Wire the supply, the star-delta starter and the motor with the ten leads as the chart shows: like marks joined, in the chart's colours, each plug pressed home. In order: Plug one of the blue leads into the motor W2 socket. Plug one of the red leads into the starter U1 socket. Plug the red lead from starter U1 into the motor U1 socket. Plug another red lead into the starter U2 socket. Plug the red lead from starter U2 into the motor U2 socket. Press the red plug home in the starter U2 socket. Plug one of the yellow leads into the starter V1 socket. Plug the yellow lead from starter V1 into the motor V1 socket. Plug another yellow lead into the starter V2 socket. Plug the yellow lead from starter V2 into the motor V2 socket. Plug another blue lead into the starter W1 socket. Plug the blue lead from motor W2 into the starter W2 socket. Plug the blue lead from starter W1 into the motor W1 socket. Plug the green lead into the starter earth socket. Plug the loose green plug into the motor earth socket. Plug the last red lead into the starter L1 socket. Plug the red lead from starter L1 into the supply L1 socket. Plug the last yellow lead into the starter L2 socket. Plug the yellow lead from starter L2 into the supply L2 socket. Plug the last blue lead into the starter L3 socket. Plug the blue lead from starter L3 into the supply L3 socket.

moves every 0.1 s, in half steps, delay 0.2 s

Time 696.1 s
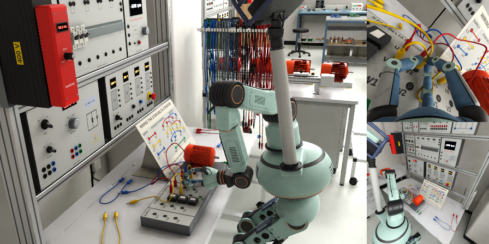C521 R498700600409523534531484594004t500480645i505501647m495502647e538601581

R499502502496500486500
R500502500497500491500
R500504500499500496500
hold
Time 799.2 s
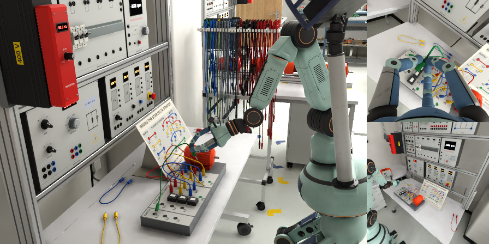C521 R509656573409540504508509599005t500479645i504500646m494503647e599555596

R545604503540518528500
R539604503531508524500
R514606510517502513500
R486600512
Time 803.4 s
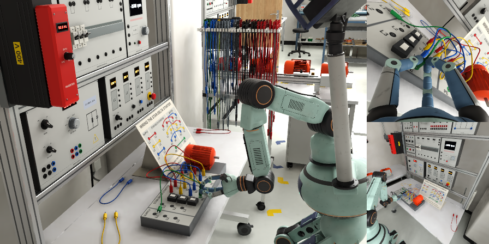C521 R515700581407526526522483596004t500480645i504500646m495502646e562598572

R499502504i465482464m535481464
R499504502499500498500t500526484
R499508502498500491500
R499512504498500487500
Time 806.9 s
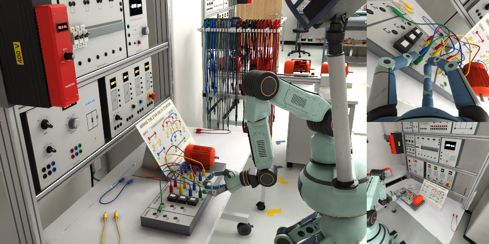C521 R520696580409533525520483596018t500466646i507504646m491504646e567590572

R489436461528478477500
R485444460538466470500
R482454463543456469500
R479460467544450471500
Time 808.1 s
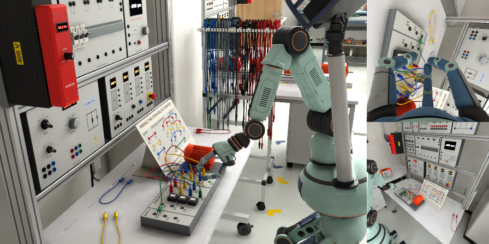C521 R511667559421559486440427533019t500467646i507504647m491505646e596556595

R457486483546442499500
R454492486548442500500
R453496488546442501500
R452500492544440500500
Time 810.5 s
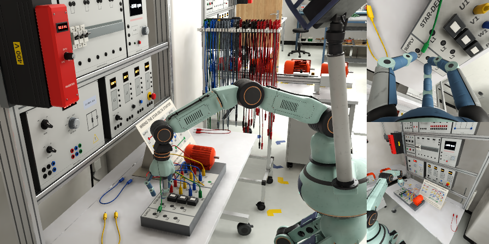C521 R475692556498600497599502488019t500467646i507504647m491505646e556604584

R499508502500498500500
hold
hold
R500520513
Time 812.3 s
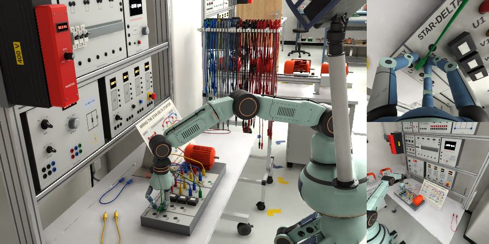C521 R475706560500600499600500499015t500470646i507503647m492504647e553613584

Rt500505500
Rt500505500
R499512504t500505500
R499508504t500501500
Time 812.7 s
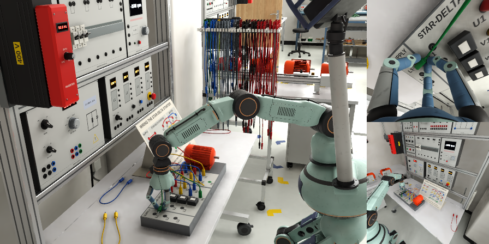C521 R475706560500600499600500499011t500475646i507502647m494503647e553613584

R499504504t500504498i492496495m508495495
R499500502t500507496i487493492m514492491
R499494502t500510495i485492490m517491489
R500484500
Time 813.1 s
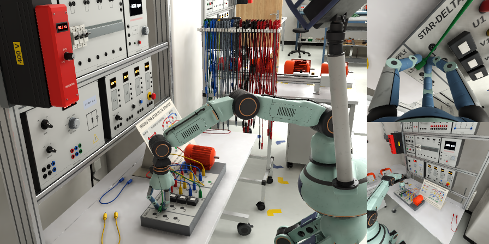C521 R475706560500600499600500499009t500478647i506503647m493504648e553613584

R500474500
R500470500t500509497
R500468500
R500470500
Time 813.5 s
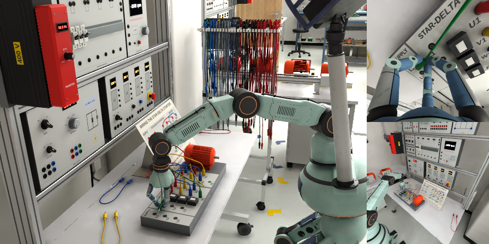C521 R475703560500600500600500499006t500479645i506501646m495503647e553611584

R500480500
hold
hold
hold
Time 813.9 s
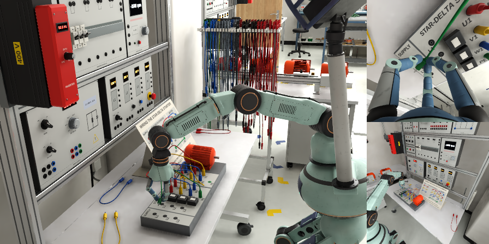C521 R475697560500600500600500499006t500479646i506501646m495503647e554608585

hold
R500484500499504502500t500514494i479490486m521488485
R501468502497514503500t500516492i477489483m523487482
R505458506489536507500t500516492
R506454508483554509500t500516492i477489483m524487482
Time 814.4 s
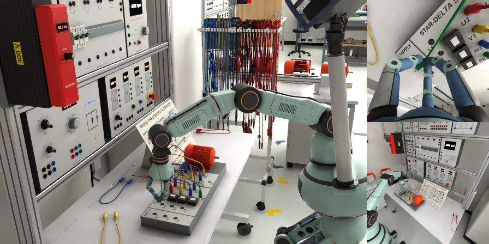C521 R475695560499600499600501496005t500479646i505501646m495502647e555607585

R507452511476562510500
R508456509474564509500
R507456511472564508500
R508458509471560508500
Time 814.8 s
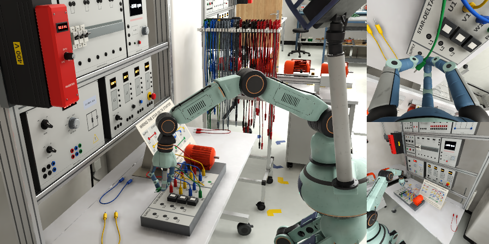C521 R476684562488598485587504450005t500480645i505501646m495502647e562589592

R509458511471560506500
R509458511470562504500
R510460509470560504500
R511462512468560501500
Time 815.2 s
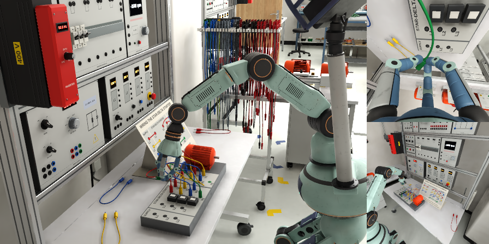C521 R478674564473592473555492417005t500480645i505501646m495502647e570577597

R514462515468560501500
R516464515470560502500
R518464516470562502500
R520464516470562502500
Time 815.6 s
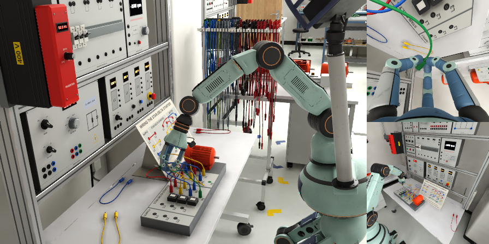C521 R480667566460586468518473405005t500480645i505501646m495502647e577570600

R523466519470562502500
R525468522470560502500
R529470523470560502500
R531474524470560504500
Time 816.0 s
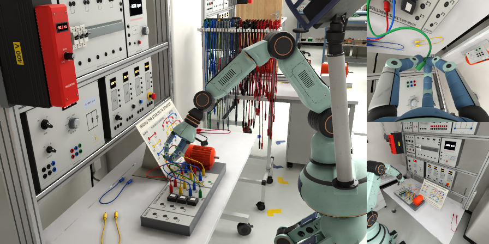C521 R484659571444578472474452416005t500480645i505501646m495502647e587561603

R534476525467560507500
R538480528465560506500
R539488530463558506500
R540496528462554508500
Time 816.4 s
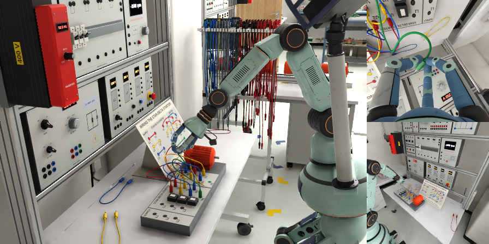C521 R491653576431570482445433450005t500480645i505501646m495502647e598555604

R542502527460554509500
R546508526457558510500
R547516524455560510500
R546524522456560508500
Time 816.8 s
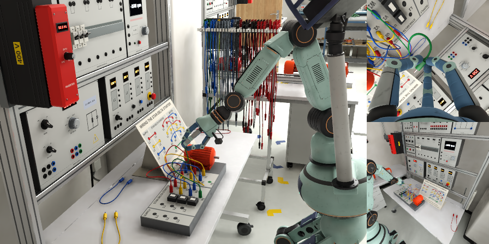C521 R501652584421561495438421505005t500480645i505501646m495502647e607551605

R544530519458562508500
R545536518461564511500
R543540517465562513500
R543544517466564515500
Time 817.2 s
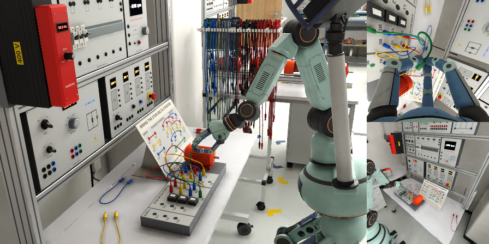C521 R511658589419557514459428555005t500480645i505501646m495502647e606551603

R543548517471566521500
R543552517476566526500
R540560518480562534500
R540568520483560543500
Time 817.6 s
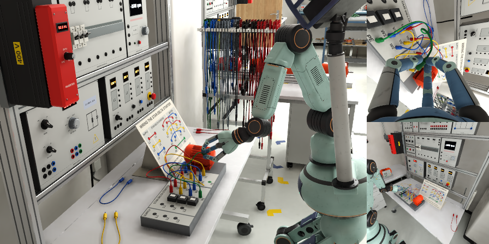C521 R521668594424551540503442581005t500480645i505501646m495502647e595557593

R533570522486552552500
R526572524489542559500
R514574531491532560500
R499574537492524556500
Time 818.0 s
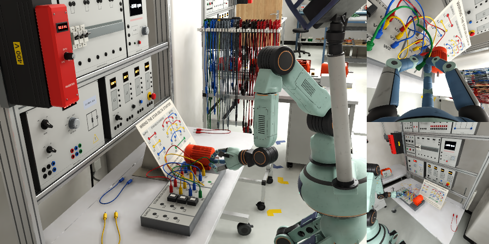C521 R528682600429530564553463577005t500480645i505500646m495502647e575578575

R487562536493514538500
R481544530497504516500
R484524520499500504500
R491510508
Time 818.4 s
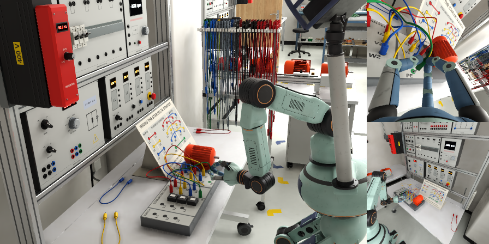C521 R526695608431514571569484571005t500480645i505500646m495502647e561600572

hold
hold
hold
R499504502
R500508506
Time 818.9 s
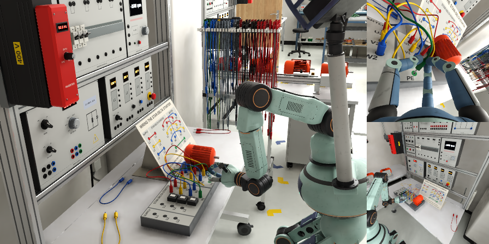C521 R525696609430514570569485571005t500480645i505500646m495502647e560601573

R500508508
R498508506
R497506503
R499504502t500511496i483492489m518490488
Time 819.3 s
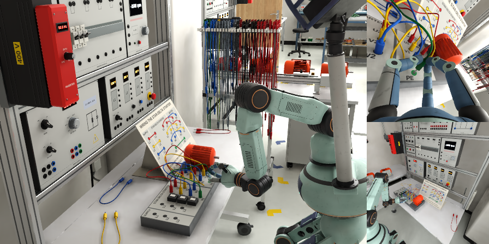C521 R525697610430514571569485571005t500480645i505500646m495502647e559603574

R499504502
R500504500
hold
Rt500512495
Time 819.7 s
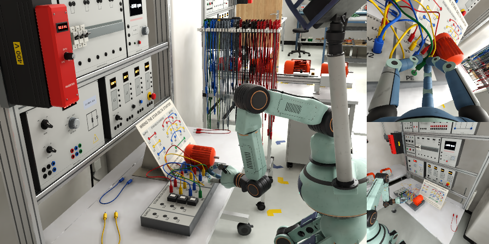C521 R524698610430514570569485571005t500479646i505501646m495502647e559604574

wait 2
R500502500
R502504499
R503504497
R503502497
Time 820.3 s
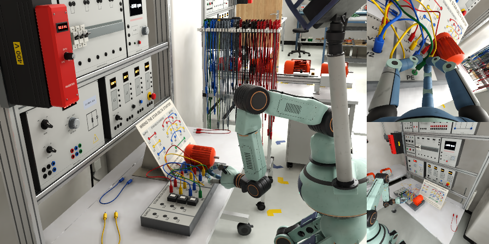C521 R525699610430514570569485571006t500479646i505501646m495502647e559604573

R506502495497500497500
R506504495495500494500
R506504495495500494500
R506504495495500494500
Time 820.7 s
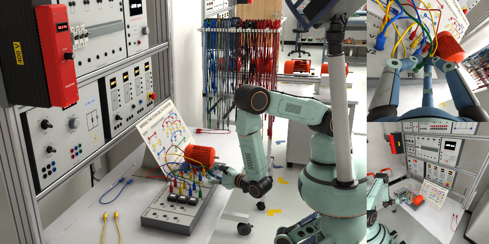C521 R525699609431516570569485571005t500479646i505500646m495502647e559604573

R502502499490500491500t500514494i480491487m520489486
R499502502487500488500t500516492i477490484m522488483
R499502502490500491500t500517492i475489482m524487482
hold
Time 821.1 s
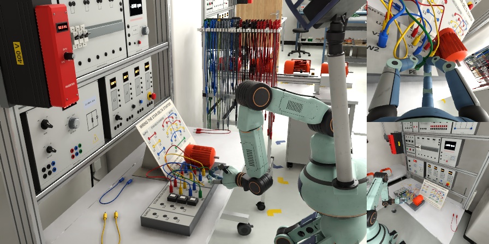C521 R526700609432523569568485572005t500479646i506500647m495502647e561601573

Rt500517492
hold
Rt500520489i471487477m527485476
Rt500528483i464482466m535481465
R501502502t500529482i463482464m536480463
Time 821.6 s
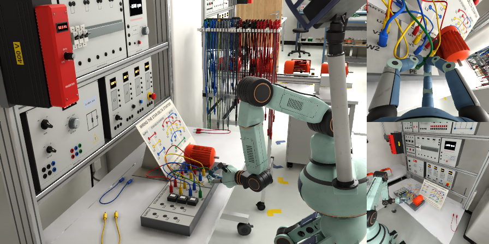C521 R526700609432527568567485572005t500480646i506500647m496502647e562597575

hold
R501504502499500498500
R501508502493500494500
R499512502490500491500
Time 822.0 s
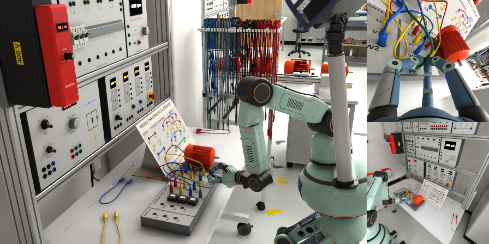C521 R526700609432527568567485573003t500481645i505500646m496502647e562597575

R499512502492500491500
R500514500
R500514500
hold
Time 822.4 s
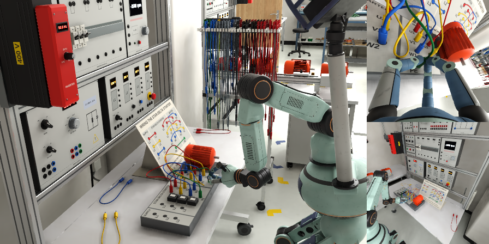C521 R526702609434534567567486573003t500481645i505500646m496502647e562595577

hold
R500510500
hold
R500512500i463481463
hold
Rt500527484
hold
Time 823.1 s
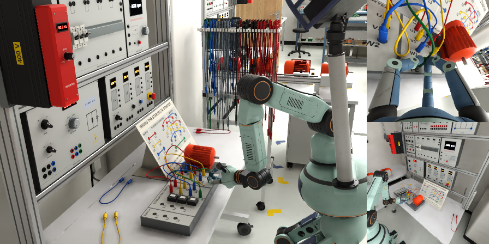C521 R526703609434534567567486573003t500481645i506501647m497502647e562596576

R500510500
R500504500
R500500500
R500500500501500498500
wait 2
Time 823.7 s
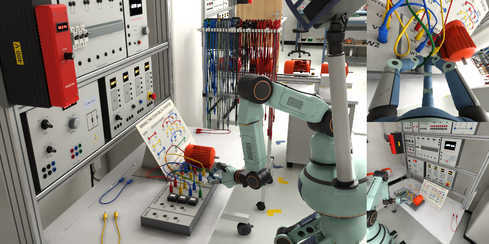C521 R526703609434534567567486573003t500481645i506500646m496502647e562595577

Rt500493499i495500497m505497495
Rt500487498i501504500m495503500
Rt500489496
Rt500484498
Rt500493502i500501500
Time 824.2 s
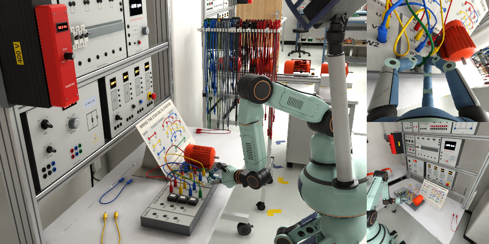C521 R526703609434534567567486573009t500476644i506501646m494502646e562595577

Rt500498504
Rt500502504
Rt500502502
Rt500501501
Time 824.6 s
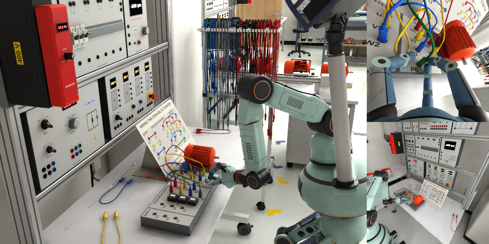C521 R526703609434534567567486573020t500464644i507504647m491505647e562595577

hold
hold
R507492496
R515484490
R520470481
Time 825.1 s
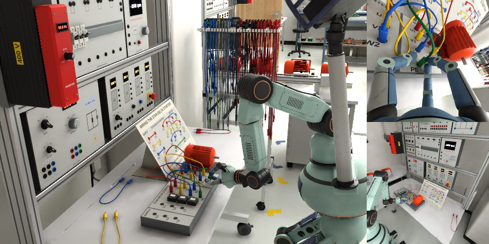C521 R526703609434534567567485573019t500466646i507504647m491505647e563595576

R523456478
R524442476
R524432476
R522430475
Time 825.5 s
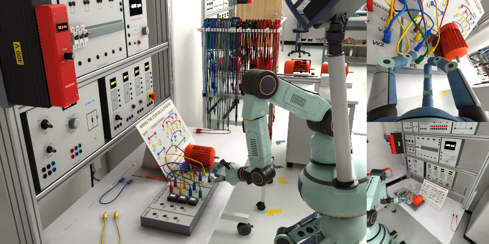C521 R530696606434534567566486573019t500466646i507504647m491505647e567589574

R519434477
R513460485
hold
R500500500
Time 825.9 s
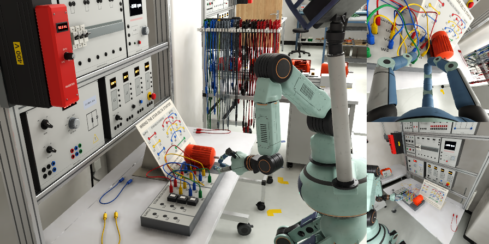C521 R535682601434534567566486573019t500466646i507504647m491505647e578575574

hold
B501500500
B509500500
B522500500
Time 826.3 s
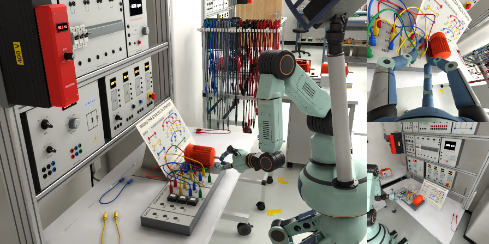C521 R536680600434534567567485573019t500466646i507504647m491505647e580574574

B536500500
B548500500
B556500500
B558500500
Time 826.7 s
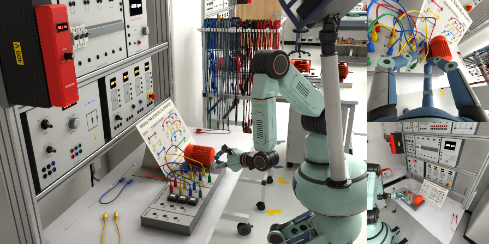C521 R528680603434534567567486573019t500466646i507504647m491505647e572574577

R498500501 B554499500
B548499500
B537500500
B523500500
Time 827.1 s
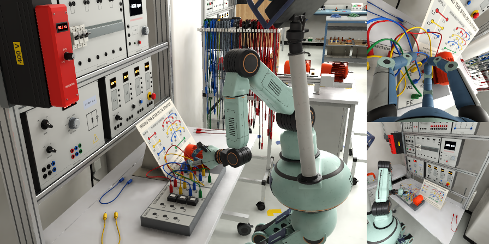C521 R502680613434534567567485573019t500466646i507504647m491505647e544573588

hold
hold
hold
hold
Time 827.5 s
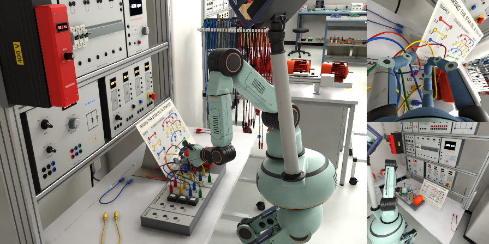C521 R494680616434534567567485573019t500466646i507504647m491505647e538573590

hold
hold
hold
R501474498
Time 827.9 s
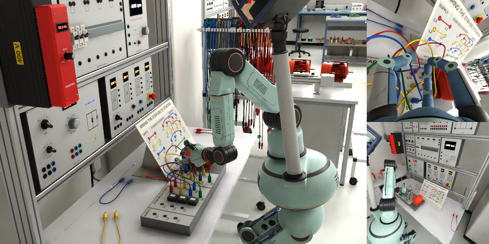C521 R495680615434534567567485573019t500466646i507504647m491505647e538573590

R495444503501500498500
R472422523498494487500
R447412545497488476500
R433414564502480473500
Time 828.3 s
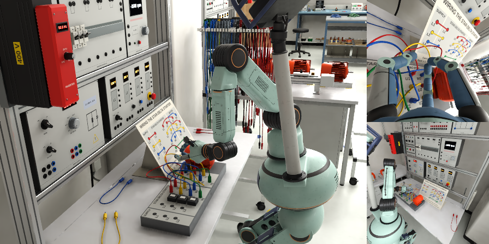C521 R493672616434536566566484574019t500466646i507504647m491505647e547564598

R433424576509472471500
R453442595518468468500
R475460612525464464500
R502484620532462457500
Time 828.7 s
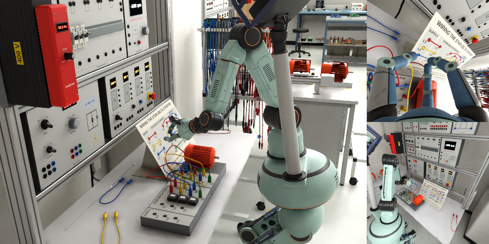C521 R481657628433547558551471581019t500466646i507504647m491505647e560553615

R526504623535460452500
R538518618534458450500
R542522617534458448500
R547524616533460445500
